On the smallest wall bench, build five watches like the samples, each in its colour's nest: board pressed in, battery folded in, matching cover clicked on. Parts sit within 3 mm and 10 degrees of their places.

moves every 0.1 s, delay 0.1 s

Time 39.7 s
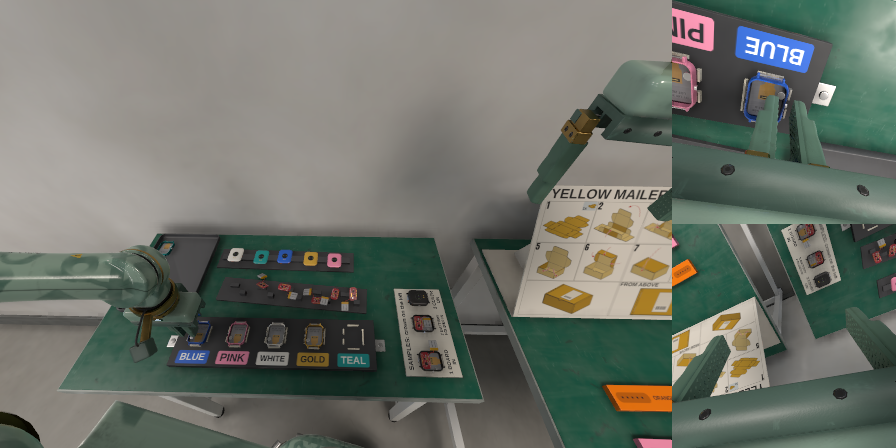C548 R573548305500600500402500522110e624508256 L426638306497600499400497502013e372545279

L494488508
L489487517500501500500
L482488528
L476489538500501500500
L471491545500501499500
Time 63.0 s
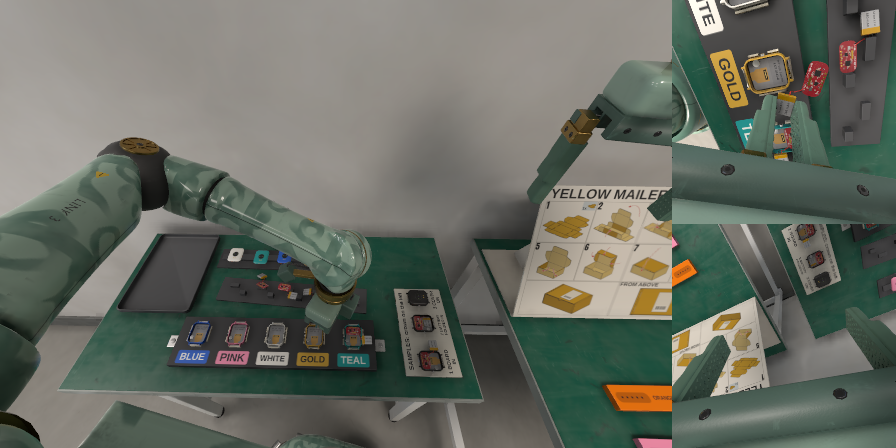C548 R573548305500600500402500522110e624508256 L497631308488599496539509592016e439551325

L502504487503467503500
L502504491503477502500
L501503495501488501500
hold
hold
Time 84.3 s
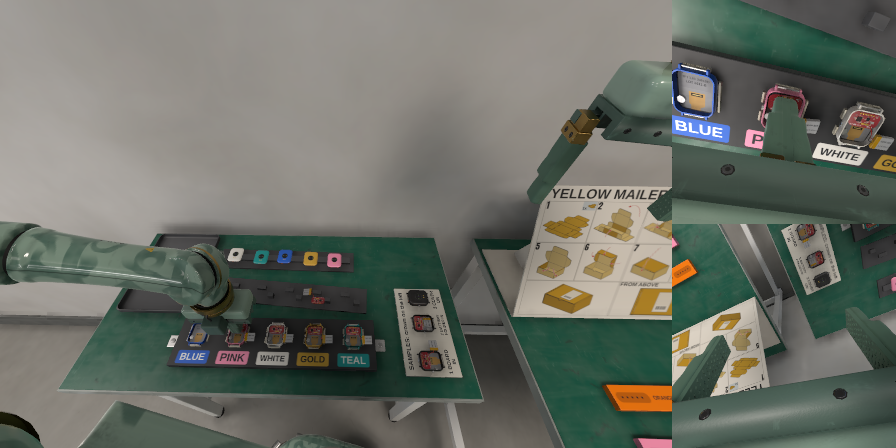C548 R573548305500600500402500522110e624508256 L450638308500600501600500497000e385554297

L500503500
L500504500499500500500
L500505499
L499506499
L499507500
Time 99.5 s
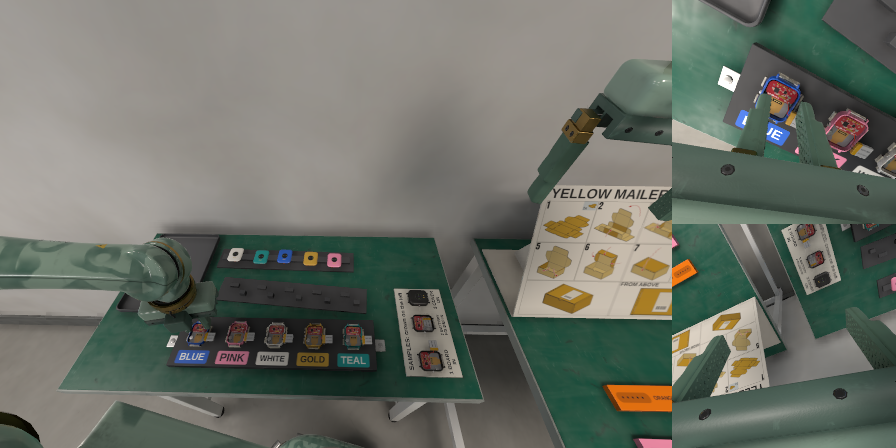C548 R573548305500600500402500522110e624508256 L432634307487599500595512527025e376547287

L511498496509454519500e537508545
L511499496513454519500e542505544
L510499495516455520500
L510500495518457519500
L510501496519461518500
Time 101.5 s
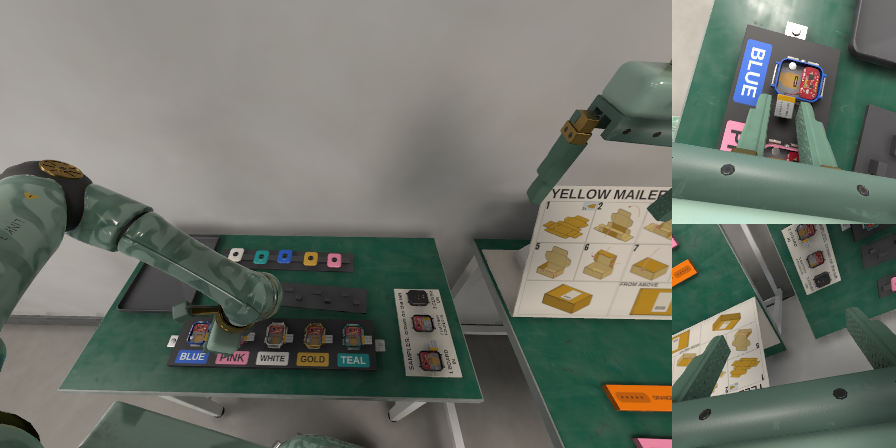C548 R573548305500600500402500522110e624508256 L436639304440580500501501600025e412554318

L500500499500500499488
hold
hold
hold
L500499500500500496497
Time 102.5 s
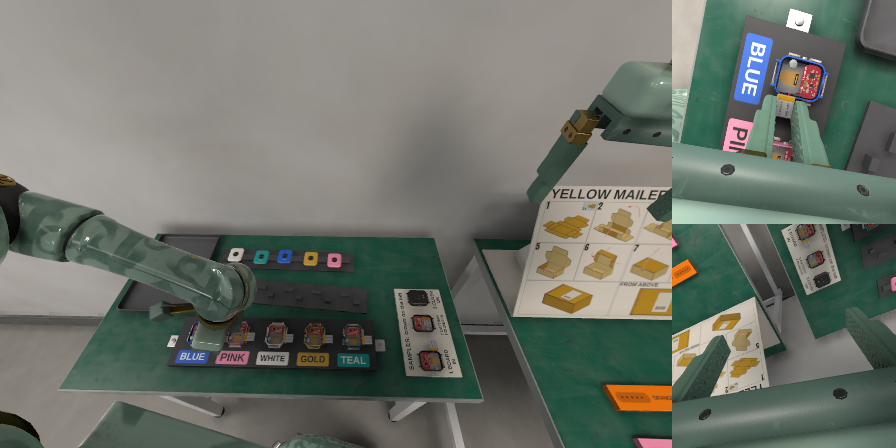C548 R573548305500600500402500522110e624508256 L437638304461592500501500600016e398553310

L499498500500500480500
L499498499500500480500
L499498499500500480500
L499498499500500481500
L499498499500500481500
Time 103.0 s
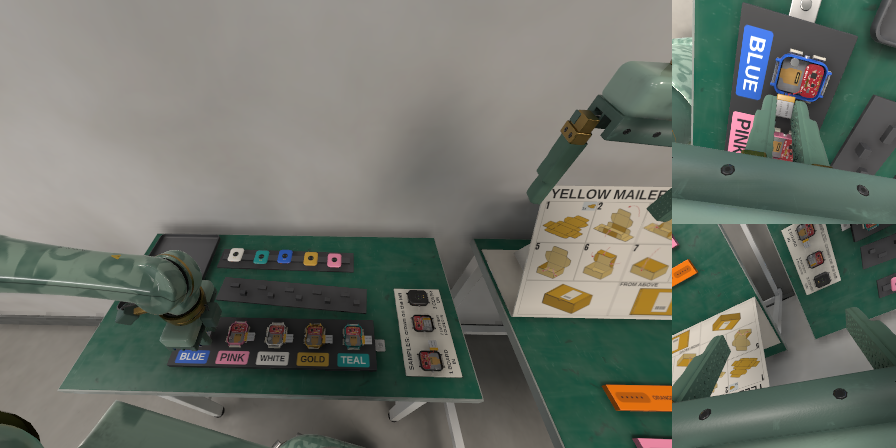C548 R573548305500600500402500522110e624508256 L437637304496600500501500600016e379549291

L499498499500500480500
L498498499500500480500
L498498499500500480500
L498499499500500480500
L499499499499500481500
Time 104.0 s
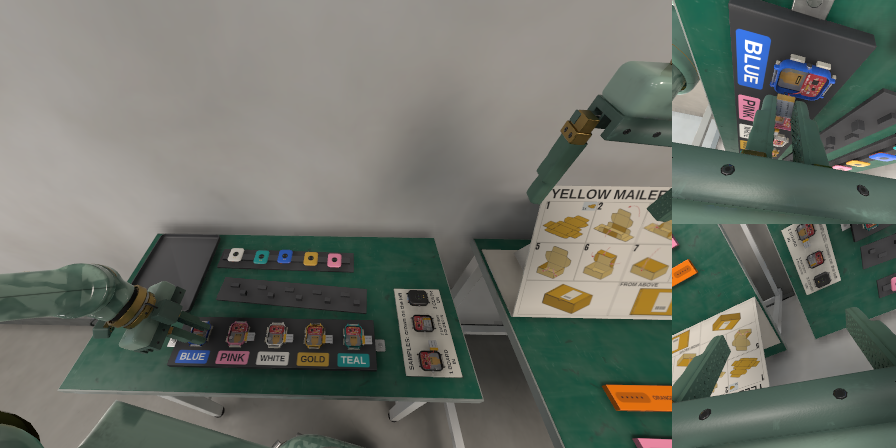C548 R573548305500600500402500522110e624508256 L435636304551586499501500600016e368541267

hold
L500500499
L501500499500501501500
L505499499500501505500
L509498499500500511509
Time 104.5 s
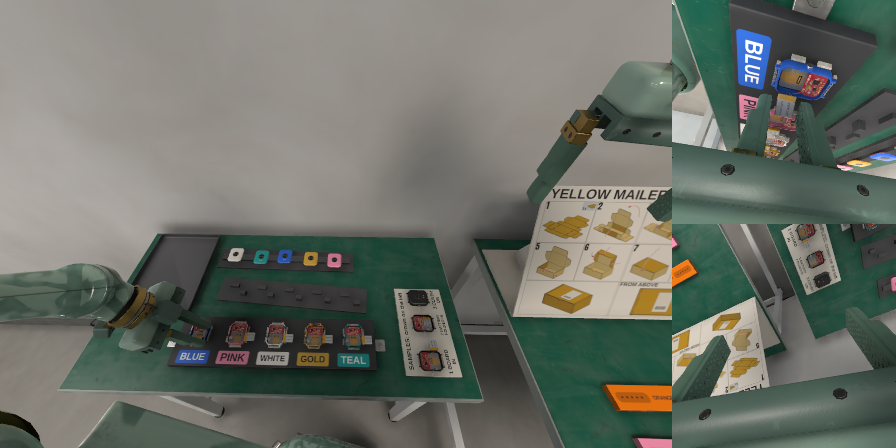C548 R573548305500600500402500522110e624508256 L436636303552586499501500600025e368541267

L511498500500500520500
L511498501500500526500
L508498507501500528500
L504499513501499524500e522510546
L500499514500499518500
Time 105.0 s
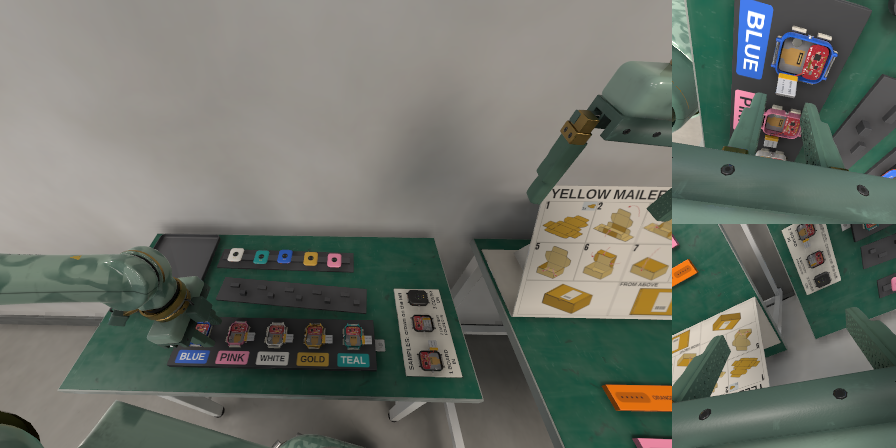C548 R573548305500600500402500522110e624508256 L440635305515599500502500600034e372546280

L496499512500500512500
L492500506500500506500
L489501502
L487501500
L488501499
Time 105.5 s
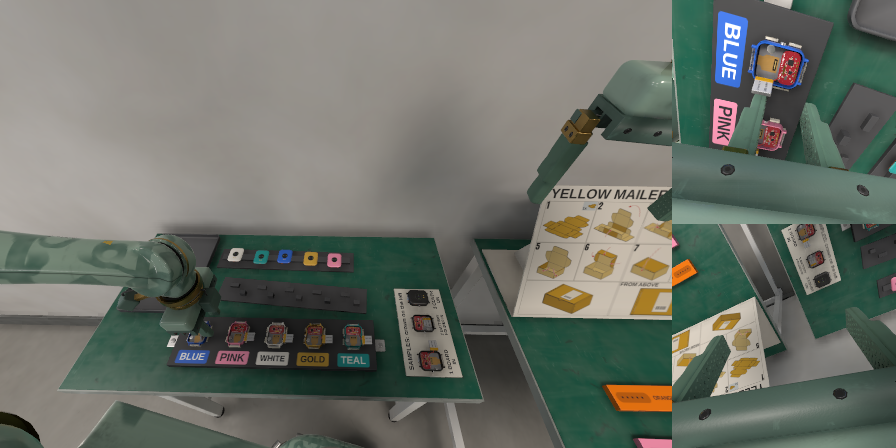C548 R573548305500600500402500522110e624508256 L437635309500600500501500600034e377547289

L489502499
L490503499
L491504500
L493505500
L496505499
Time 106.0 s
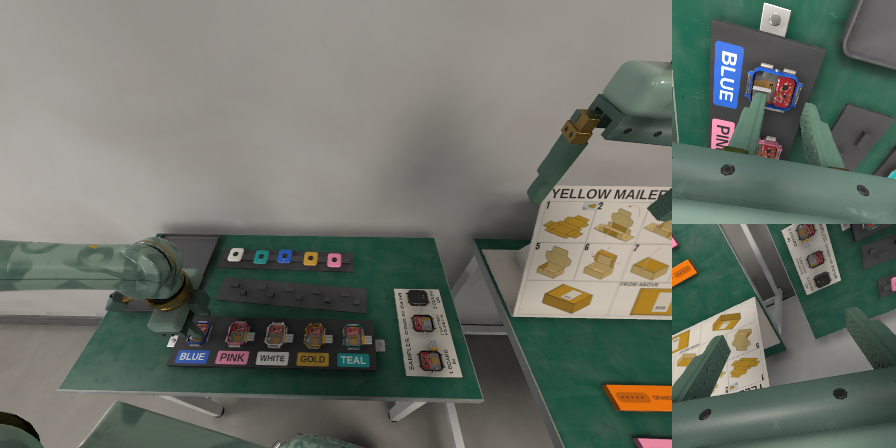C548 R573548305500600500402500522110e624508256 L432636309500600500501500600034e375546284

L498504499
L498503500
L499503500
hold
L500502500
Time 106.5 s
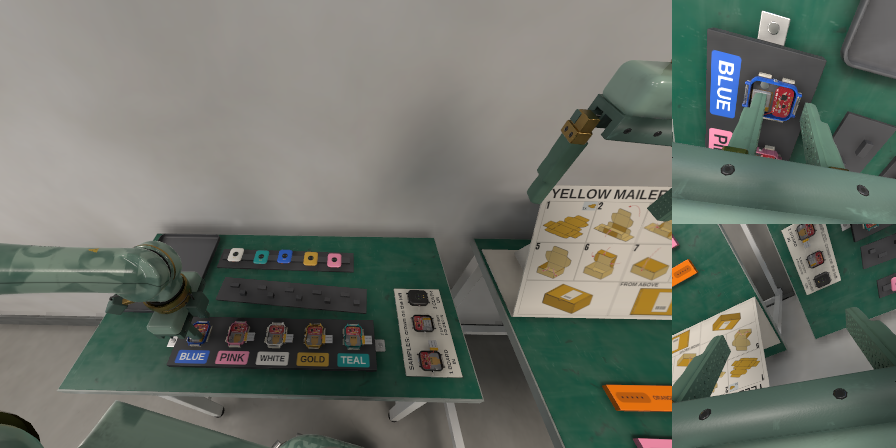C548 R573548305500600500402500522110e624508256 L431639309500600500501500600034e374546284

hold
L500501500
hold
hold
L500495499
L500490499
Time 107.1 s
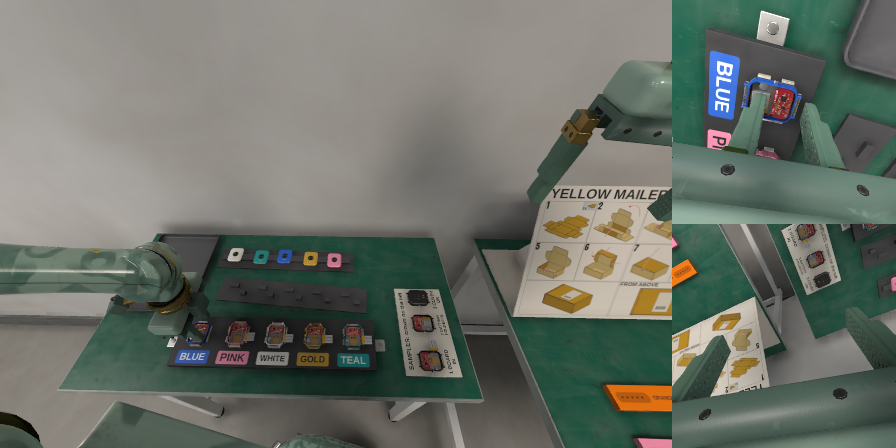C548 R573548305500600500402500522110e624508256 L430639309500600500501500600034e375546284

L500488500
L501489500500500501500
L510489498500500506500
L520488496500500512491
L534490493499500520500
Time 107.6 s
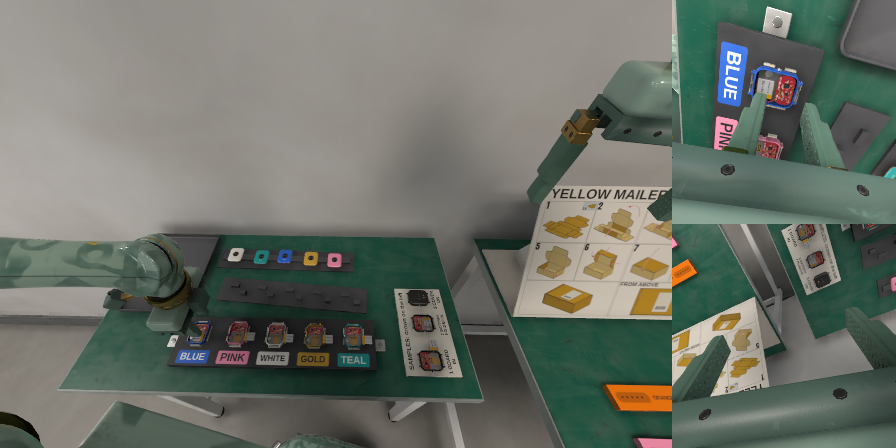C548 R573548305500600500402500522110e624508256 L433633309495600500501500600033e375546285

L544493492499500526500e576510584
L549498492500500529500
L547502492501500529500
L539507492500500524500
L529509493500500516500
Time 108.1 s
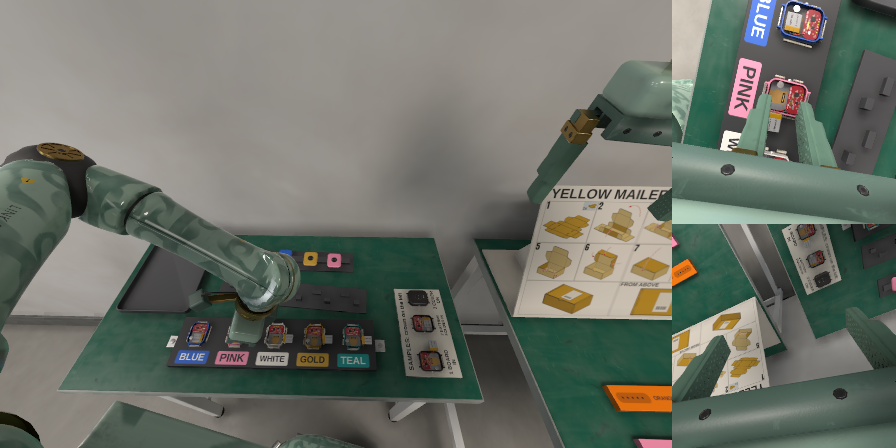C548 R573548305500600500402500522110e624508256 L452632305454589500501500600025e416550320

L516507495500500508500
hold
hold
hold
L498504500500499500500
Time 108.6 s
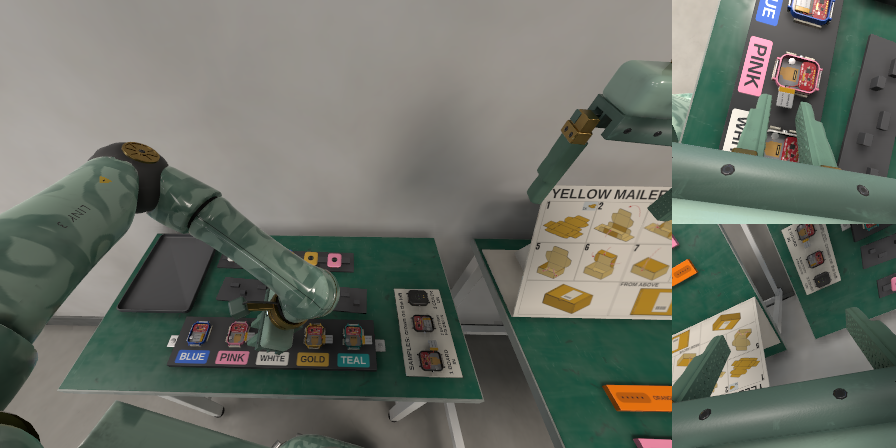C548 R573548305500600500402500522110e624508256 L460634304441580500501500600025e436552325

L495508501500498500500
L493509501
L494507500
L496505500
L497504500
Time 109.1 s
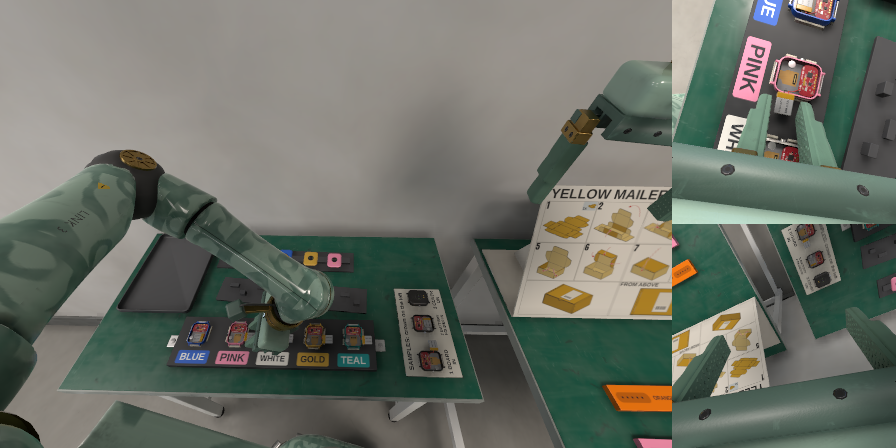C548 R573548305500600500402500522110e624508256 L458638305441580499499500600025e434554324

hold
L499501499
hold
L500500499500500500489
hold
hold
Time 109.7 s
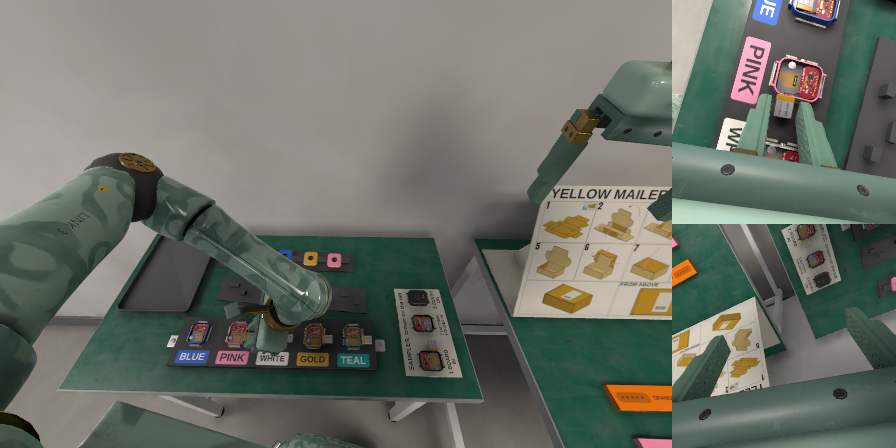C548 R573548305500600500402500522110e624508256 L457639305441580499499500600025e433555324

L500500500500500500497
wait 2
L500499500500500495500
L500498500500500489500
L499498500501500484500
L499498500501500481500
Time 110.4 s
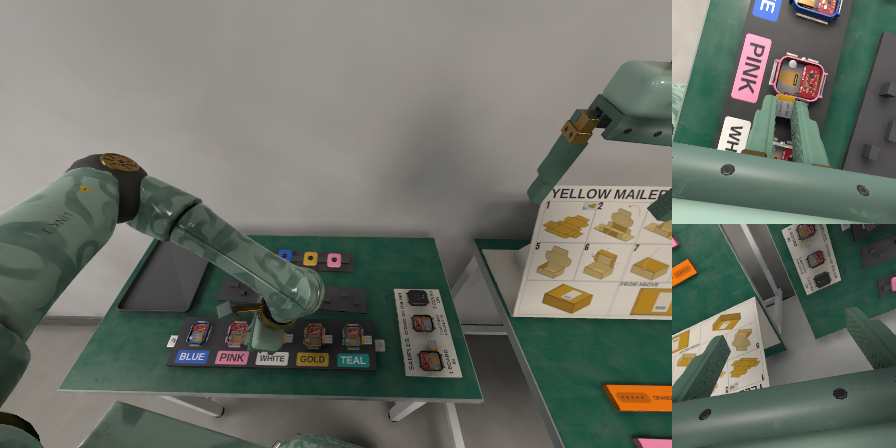C548 R573548305500600500402500522110e624508256 L457638304449586499499500600016e428555323

L499497500501500480500
L499497500500500480500
L499497500500500479500
L499497500501500479500
L499498500501500480500
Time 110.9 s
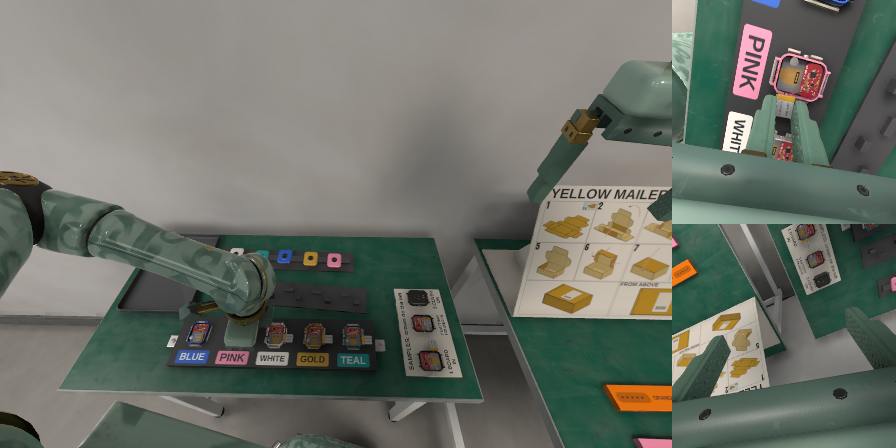C548 R573548305500600500402500522110e624508256 L457637304483599499499500600016e403555313

L499498500500500480500
L499498499500500480500
L498498499501500479500
L498498499501500479500
L498498499500500479500
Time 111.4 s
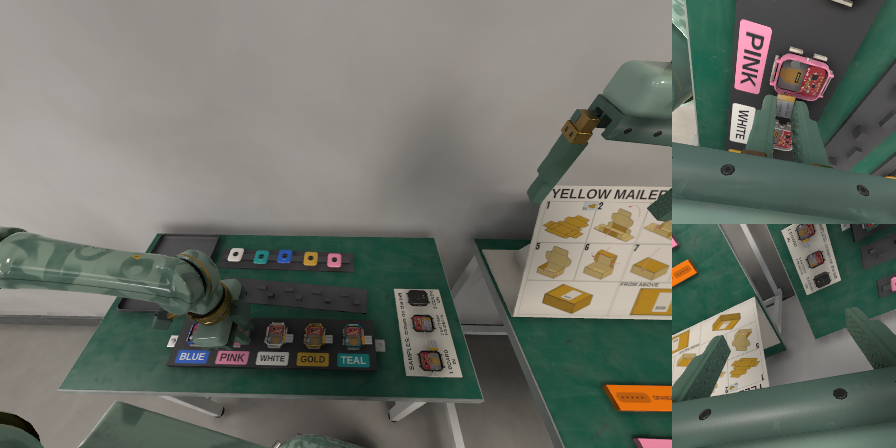C548 R573548305500600500402500522110e624508256 L457636304516599500499500600016e383553295

L498499500500500479500
L498499500500499480500
L498499499500499483500
L499499499500500487500
L500499500501500492500
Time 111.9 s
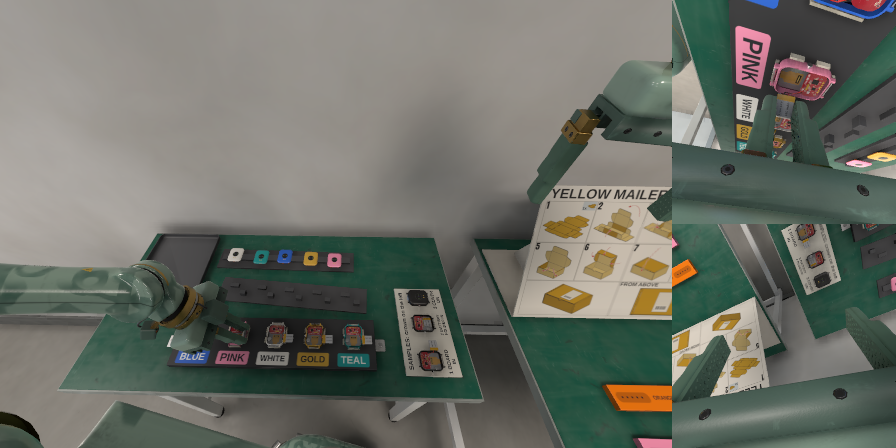C548 R573548305500600500402500522110e624508256 L456636303551586500499500600016e373548281

L500500501501500497509
L500500500
hold
hold
L501499499499500501500
L506499499499500507500
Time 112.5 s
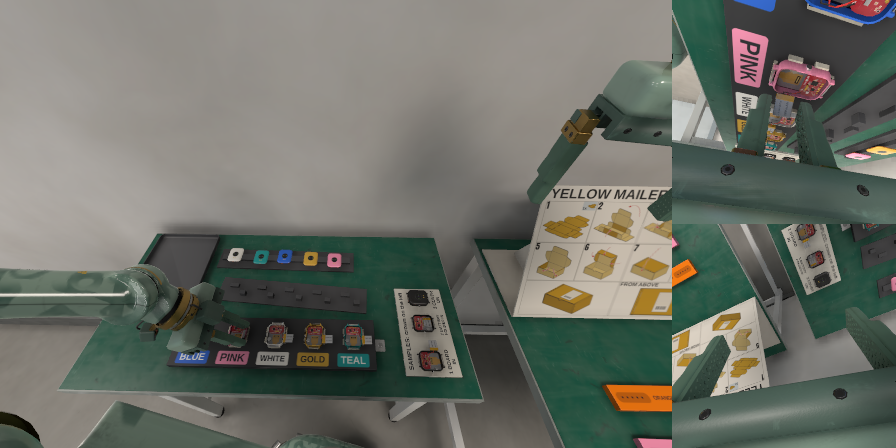C548 R573548305500600500402500522110e624508256 L456635304555583501499499600025e372548279

L510498499499500515509
L512498501499500525500
L511498503500500530500
L508498509501500529500
L503499512500500524500e539504545
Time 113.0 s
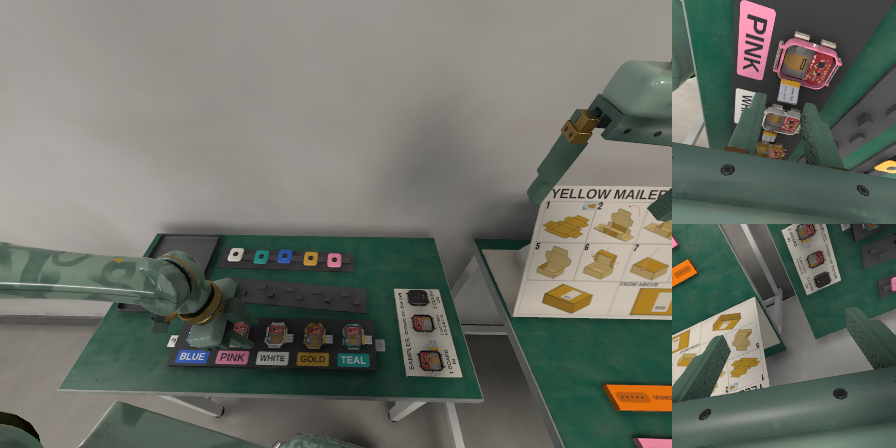C548 R573548305500600500402500522110e624508256 L459635304532595499499501600034e381553292

L498500512499500517500e529499531
L495499511500500511500
L491500505500500505500
L488500501
L487501499
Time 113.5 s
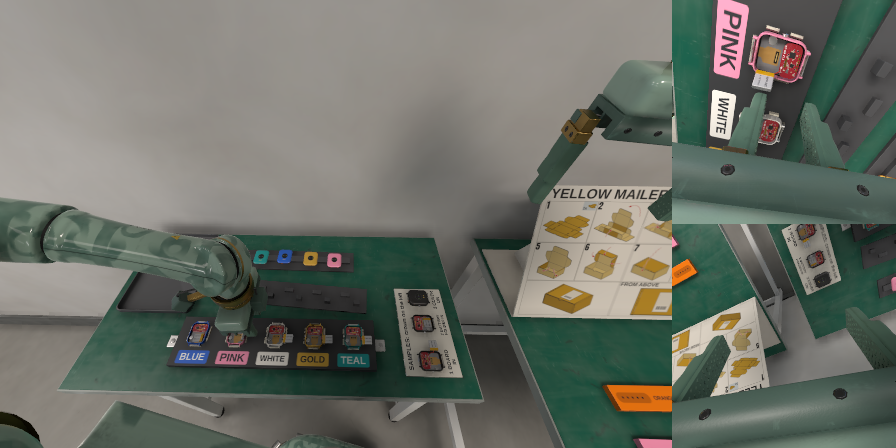C548 R573548305500600500402500522110e624508256 L459635309500600500499500600034e392553305

L488501499
L489502500
L490503500
L492505499
L494506499
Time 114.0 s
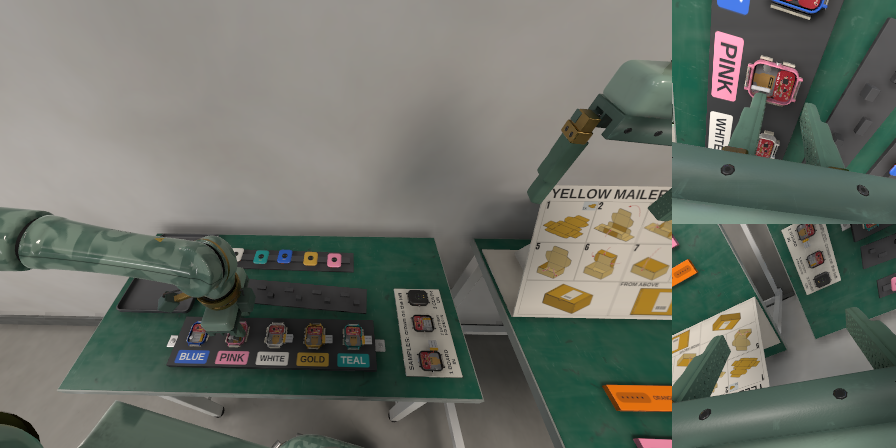C548 R573548305500600500402500522110e624508256 L453635309500600500499500600034e387552301

L496505499
L497504500
L499503500
L499502500
L500502499
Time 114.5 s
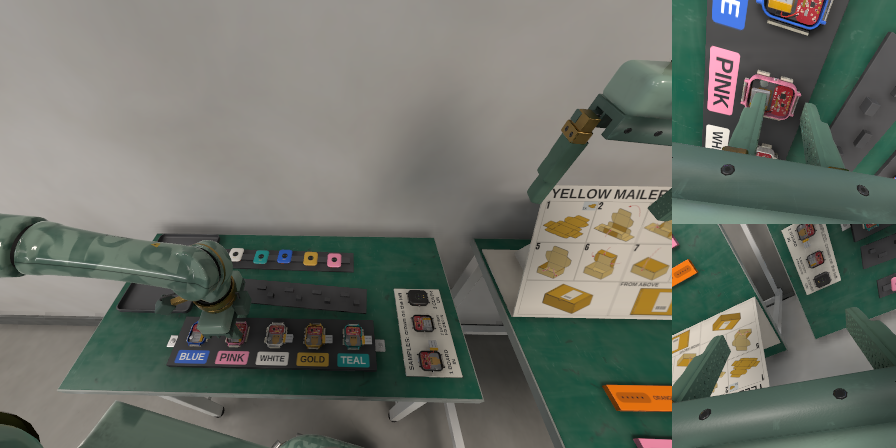C548 R573548305500600500402500522110e624508256 L451638309500600500499500600034e386553299

hold
L500501500
L500501500
hold
hold
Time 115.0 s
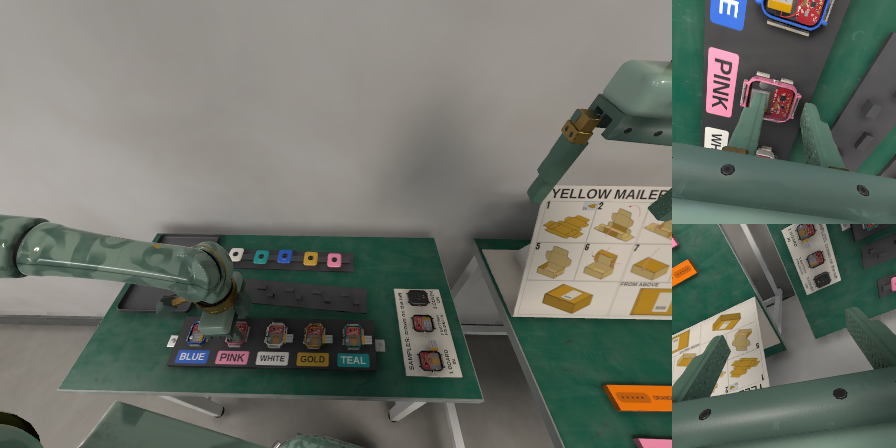C548 R573548305500600500402500522110e624508256 L451639309500600500499500600034e387554300

L500495500
L500490500
L500488500
L501489499500500501500
L509489498500500506500
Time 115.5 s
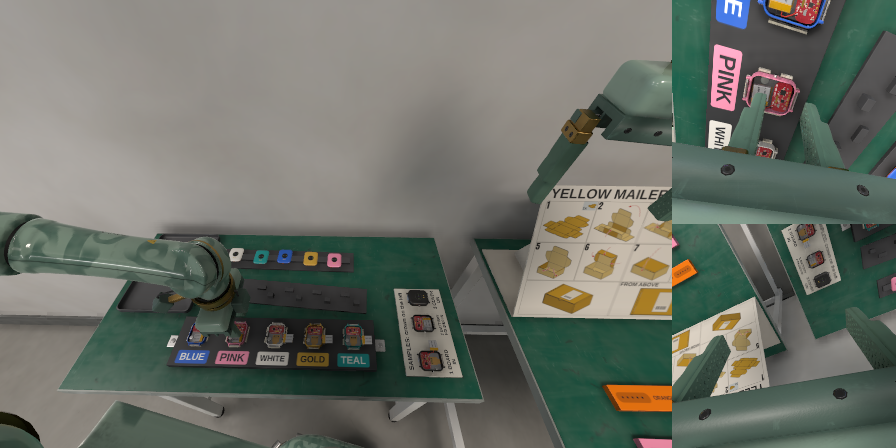C548 R573548305500600500402500522110e624508256 L451635309500600500499500600034e386552299

L521488495500501512491
L535490493499501520500
L544493491499501526500
L548498490500501529500
L546502490500502529500
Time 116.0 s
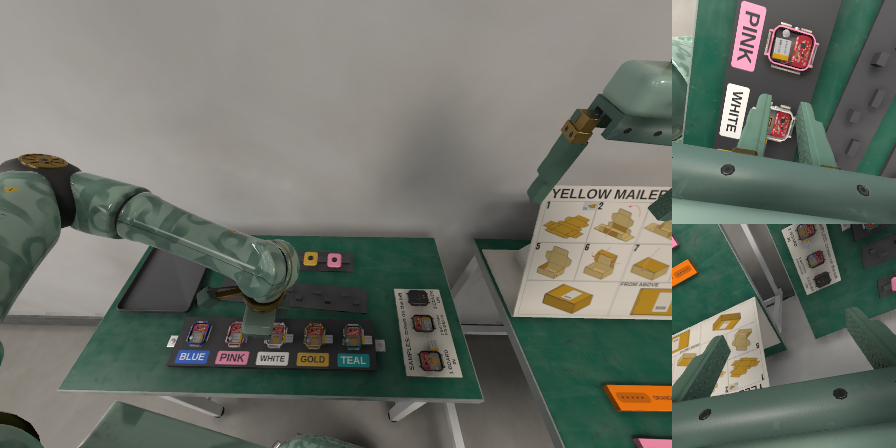C548 R573548305500600500402500522110e624508256 L463631307474597499500501600025e412553318

L539507491500502524500
L530509492500501517500
L516506495500500508500
hold
L500500499
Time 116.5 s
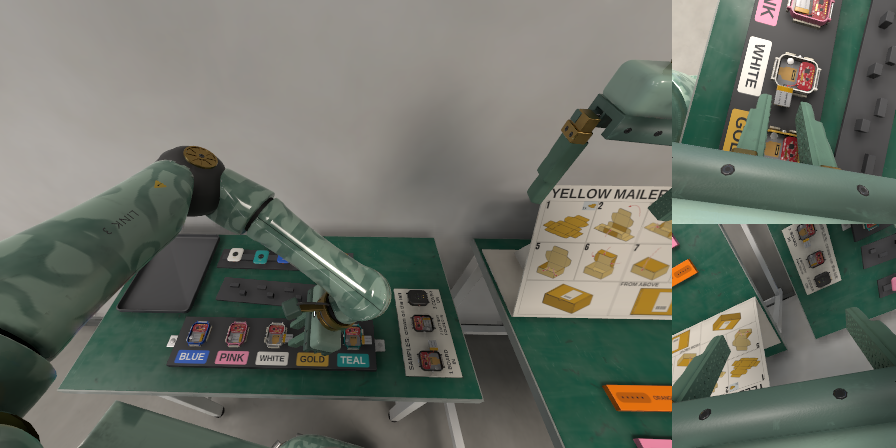C548 R573548305500600500402500522110e624508256 L480634304440580501501499600025e455553324

hold
hold
hold
L497504499500501500500
L494508499500502501500
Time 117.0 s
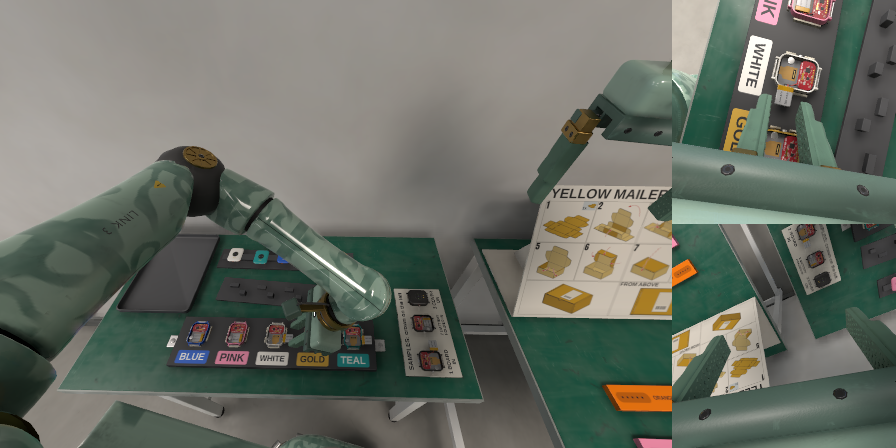C548 R573548305500600500402500522110e624508256 L480634304441581501501500600025e455553324

L493509499
L495508500
L496506500
L497504500
hold
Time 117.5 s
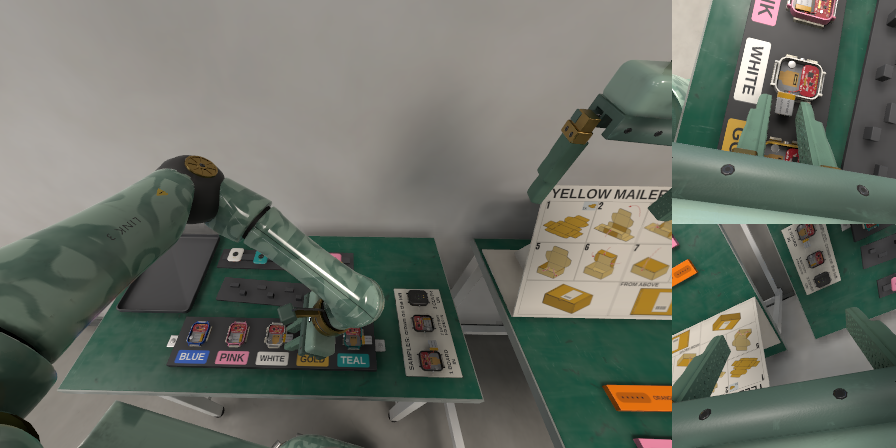C548 R573548305500600500402500522110e624508256 L478638304440580502503500600025e454556323

hold
L499500499500500500489
hold
hold
L500500500500500500497
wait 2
L500499500500500495500
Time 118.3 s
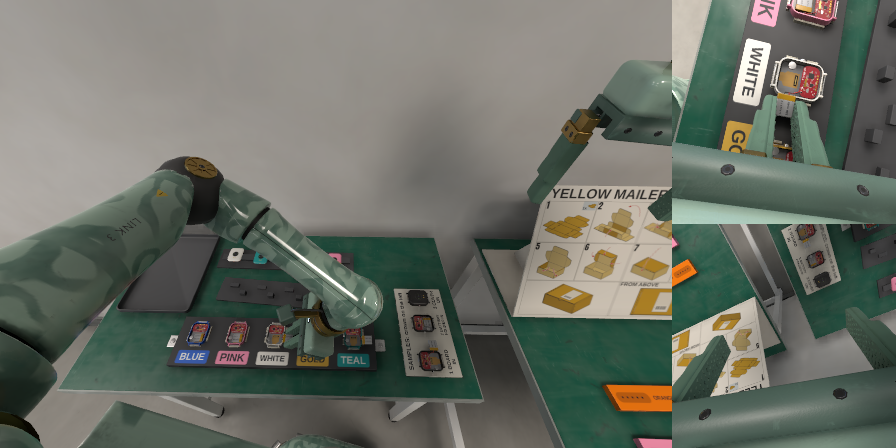C548 R573548305500600500402500522110e624508256 L477639304440580502503500600016e454557323

L500498500500500489500
L499498500500500484500
L499498500500500481500
L499497499500500480500
L499497499499500481500
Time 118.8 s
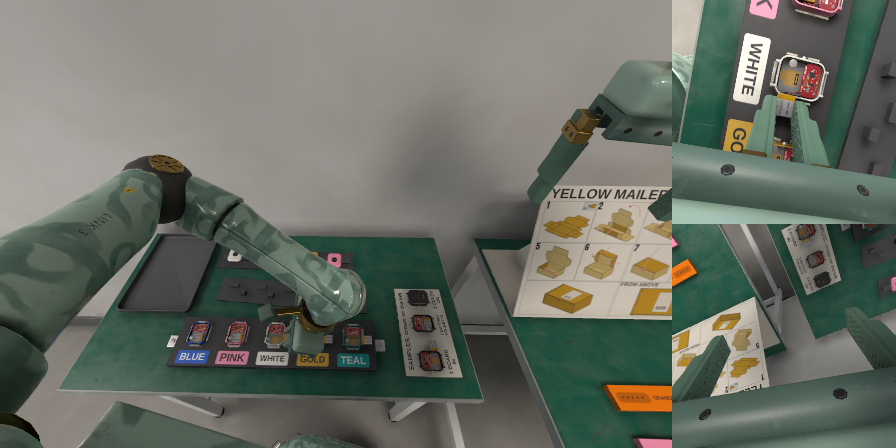C548 R573548305500600500402500522110e624508256 L477638304458591502503499600016e440557324

L499498500499500480500
L499498500500500480500
L498498499500499480500
L498498499500500480500
L498498500500500480500
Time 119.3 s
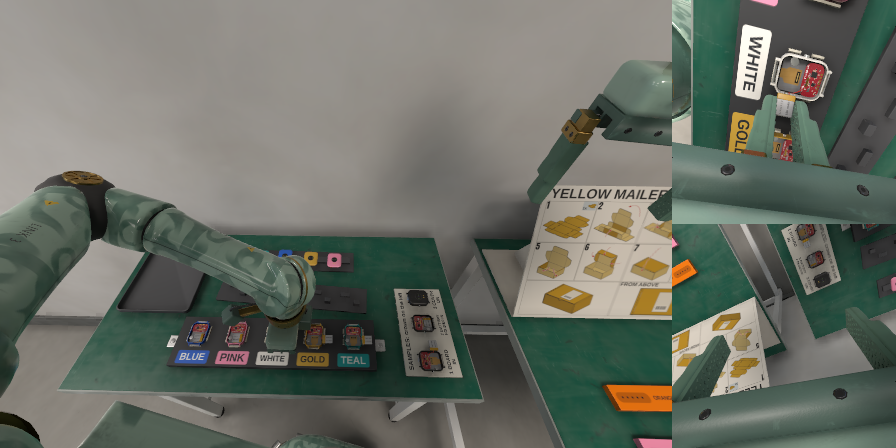C548 R573548305500600500402500522110e624508256 L477637303488599501503500600016e415560318

L499498500500500480500
L499498500500500480500
L498498500500500480500
L498499499499500480500
L498499499499500480500
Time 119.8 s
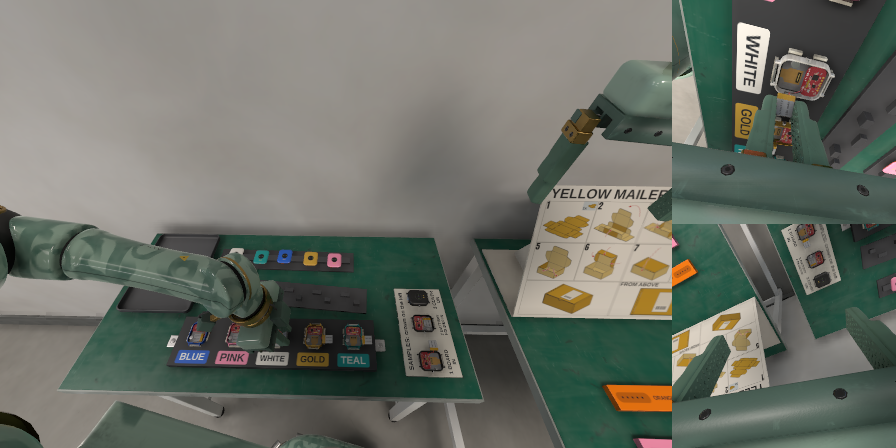C548 R573548305500600500402500522110e624508256 L476636303528596500503499600016e393561303

L498499500500500483500
L499499500500500487500
hold
L500500499499499497510
L500500499500499499509
